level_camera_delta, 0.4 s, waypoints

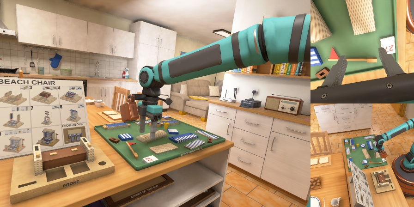R -12 243 646, -1 100 0, 61 0 -80, 64. Base. Camera 1136, 2 18 98, 100 -9 0

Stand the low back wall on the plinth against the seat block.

R580540543501500499500 B500500500
